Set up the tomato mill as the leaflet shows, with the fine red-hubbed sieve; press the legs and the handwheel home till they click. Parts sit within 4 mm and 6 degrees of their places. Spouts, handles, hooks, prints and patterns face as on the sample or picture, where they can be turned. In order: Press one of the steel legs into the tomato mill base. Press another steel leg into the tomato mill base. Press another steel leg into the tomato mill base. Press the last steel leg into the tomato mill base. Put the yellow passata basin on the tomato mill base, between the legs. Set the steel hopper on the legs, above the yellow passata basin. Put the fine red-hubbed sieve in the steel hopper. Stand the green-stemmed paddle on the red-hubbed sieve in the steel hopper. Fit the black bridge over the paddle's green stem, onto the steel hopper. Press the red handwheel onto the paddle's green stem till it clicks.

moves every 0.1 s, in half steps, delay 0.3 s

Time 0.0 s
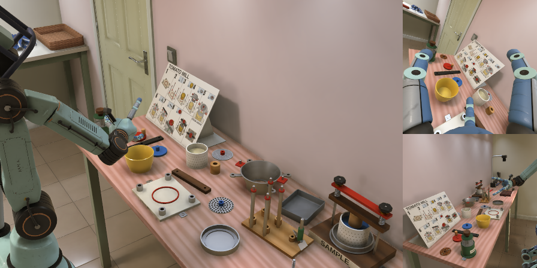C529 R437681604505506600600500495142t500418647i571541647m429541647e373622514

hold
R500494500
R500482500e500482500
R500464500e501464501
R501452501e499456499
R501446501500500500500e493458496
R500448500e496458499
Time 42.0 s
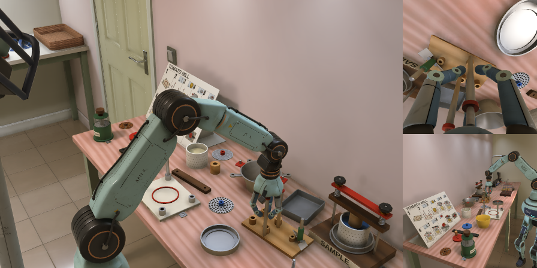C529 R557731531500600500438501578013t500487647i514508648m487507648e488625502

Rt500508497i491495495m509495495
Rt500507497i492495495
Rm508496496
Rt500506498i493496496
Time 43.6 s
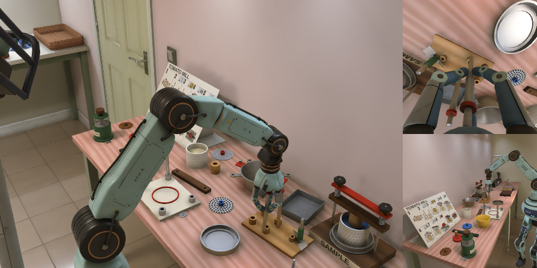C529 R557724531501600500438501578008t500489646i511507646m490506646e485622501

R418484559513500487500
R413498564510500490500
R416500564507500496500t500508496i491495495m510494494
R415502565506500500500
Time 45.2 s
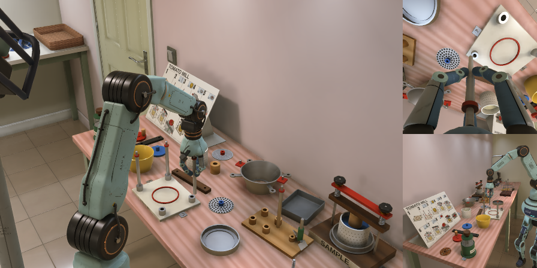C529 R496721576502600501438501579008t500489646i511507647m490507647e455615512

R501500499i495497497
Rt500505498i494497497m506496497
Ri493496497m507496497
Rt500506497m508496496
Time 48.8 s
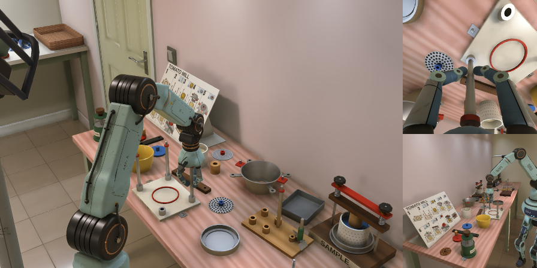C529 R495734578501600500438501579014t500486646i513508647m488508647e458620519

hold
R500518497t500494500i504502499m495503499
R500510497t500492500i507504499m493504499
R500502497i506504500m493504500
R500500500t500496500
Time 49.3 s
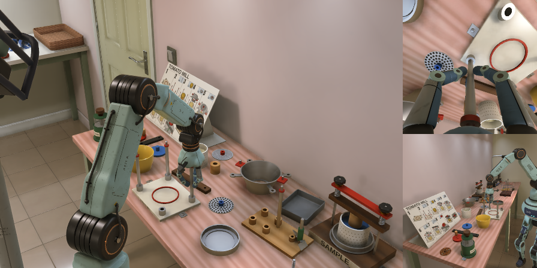C529 R495734578501600500438501579014t500485646i514508647m487507647e458620519

hold
hold
hold
hold
R501488499
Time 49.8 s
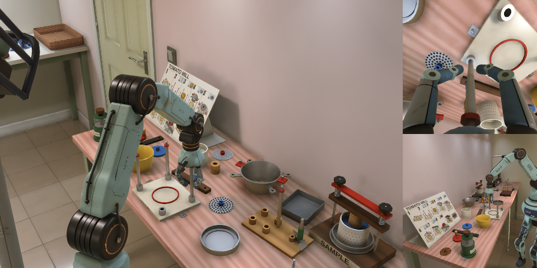C529 R495734578501600499438501579030t500477646i520512647m480511647e458620519

R500468500
R500444500
R500424500
R500410500
R503400500
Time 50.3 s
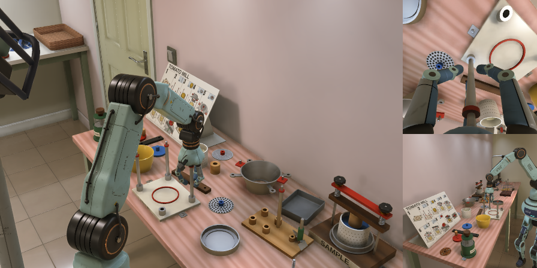C529 R495731578501600500438501579030t500477646i520512647m480511647e457619518

R514400494501502499500
R528406485506506497500
R552434472510510493500
R576460459515516490500
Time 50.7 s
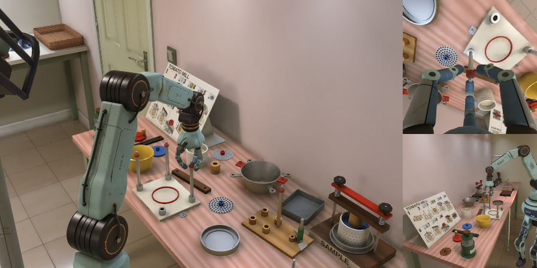C529 R495709578501600500438501579030t500477646i520512647m480511647e453612508

R588488455517518488500
R594502452514518488500
R593508453510518493500
R594508452506520494500
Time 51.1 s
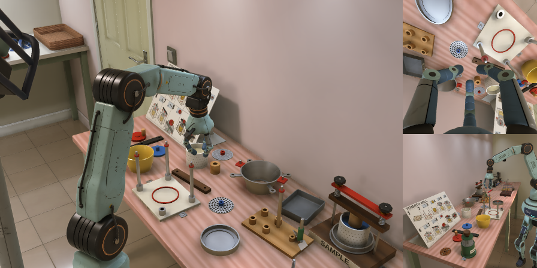C529 R506697572506600507444497583030t500477646i520512647m480511647e452609502

R595508453503520497500
R595508453501520499500
R595508453499520501500
R594508455496518504500
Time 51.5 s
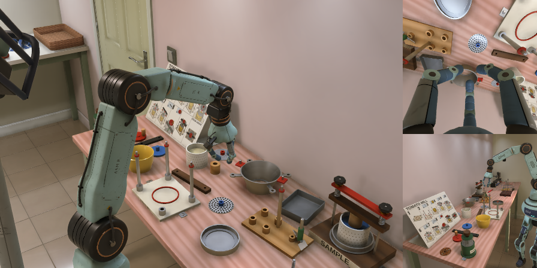C529 R529698561514598514458493590030t500477646i520512647m480511647e459610499

R593508456492518509500
R593508456490518513500
R587510459489518514500
R576512465489514514500
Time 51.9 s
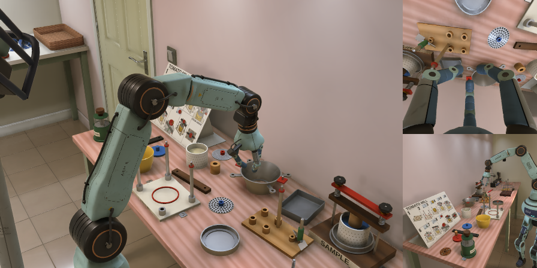C529 R550699551512599511471493596030t500477646i520512647m480511647e473616501

R552516475492510511500
R531518485494506506500
R511512494
R501504499
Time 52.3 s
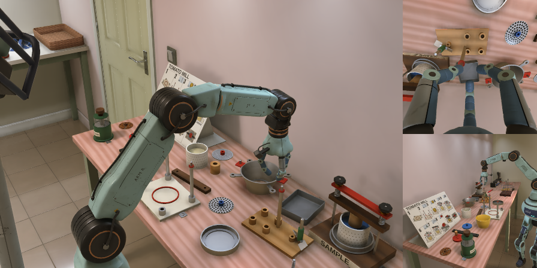C529 R567701542502600502483498599030t500477646i520512647m480511647e491628503

R500498500500500500500
hold
hold
hold
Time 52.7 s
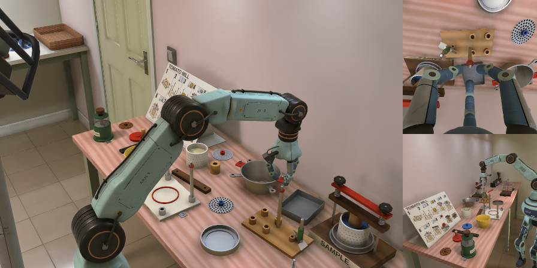C529 R570703541500600500485500599030t500477646i520512647m480511647e493630504

hold
R499512499
R500526497
R499544499
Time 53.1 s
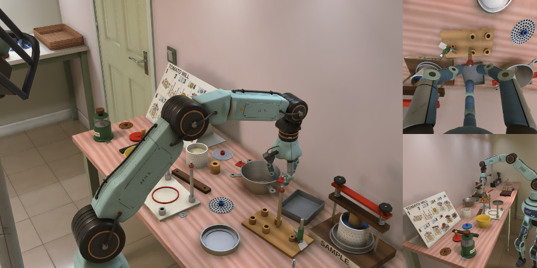C529 R570703541500600500485500599030t500477646i520512647m480511647e493630504

R499558499
R500568500
R500570500
R500566500
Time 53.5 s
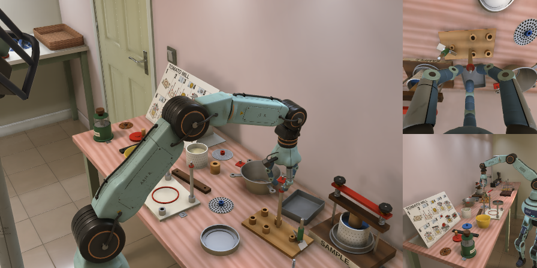C529 R570710541500600500485500599030t500477646i520512647m480511647e493630504

R500558500
R499546501
R499530501
R499514499
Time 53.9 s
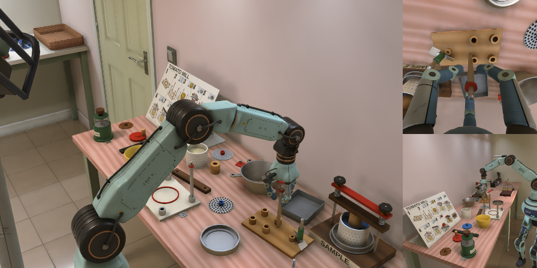C529 R570727541500600500485500599030t500477646i520512647m480511647e496635506

hold
R500500500
hold
hold
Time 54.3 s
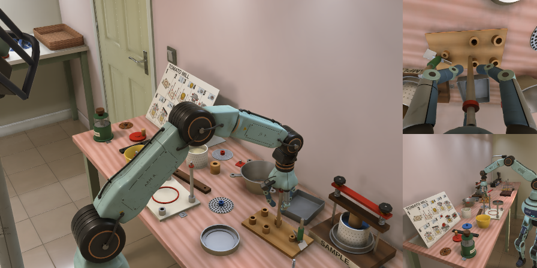C529 R570731541500600500485500599030t500477646i520512647m480511647e497636507

Rt500512500i490494500m510494500
hold
Rt500503500i497498499m503499499
Rt500505498i491495496m508496496
Rt500502499i496498498m503498498
Rt500508498i491495497m509495497
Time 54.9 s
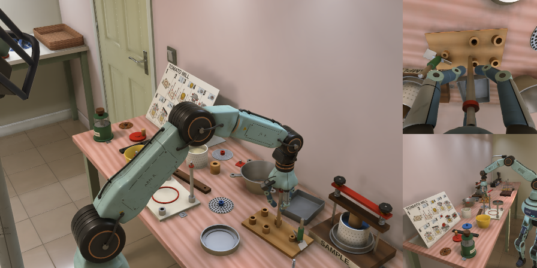C529 R570731541500600500485500599012t500487647i513507647m487507647e497636507

Rt500511495i488493493m513493494
Rt500512494i486491491m515492492
hold
Ri487492492
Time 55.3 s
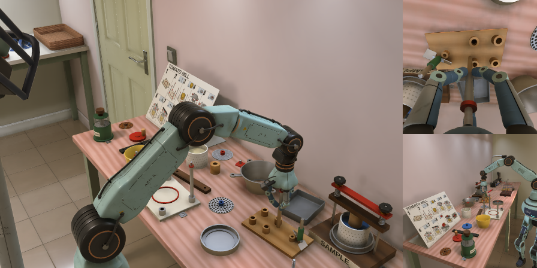C529 R570731541500600500485500599009t500487646i510506646m489506646e497636507

hold
hold
R500484500
R500464500
R500440500
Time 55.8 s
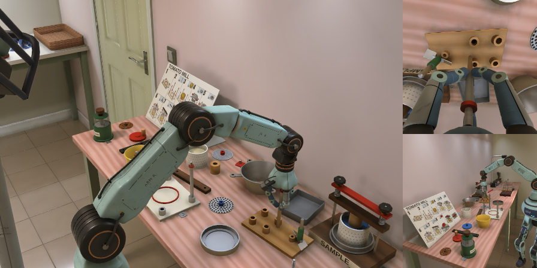C529 R570731541500600500485500599007t500488646i510506646m490506646e497636507

R493424502501500499500
R463424506506496491500
R434434511510490484500
R408460517512486481500
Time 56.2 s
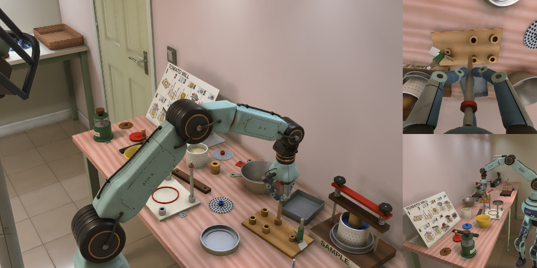C529 R569721541500600500485500599007t500488646i510506646m490506646e495633506

R396484519514484480500
R393498519512484481500
R391500517510482484500
R393500519506482491500
